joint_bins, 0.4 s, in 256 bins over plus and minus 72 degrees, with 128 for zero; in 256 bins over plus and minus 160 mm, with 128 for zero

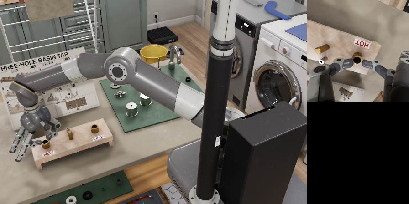R joints -43 58 11 57 -35 80 -72, 545 525 92, 1 -4 -100, -23 97 -4, 21, tips 0 -24 159, 30 121 160, 0 21 160, -30 120 161. Torso joints 814. Base. Camera -552 558 1054, 71 -35 -61, -45 -89 -2

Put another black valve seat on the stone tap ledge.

129 125 127 131 129 128 131 35 128 128 128 128 129 127 128 128 128 128 129 128 128 128 128 128
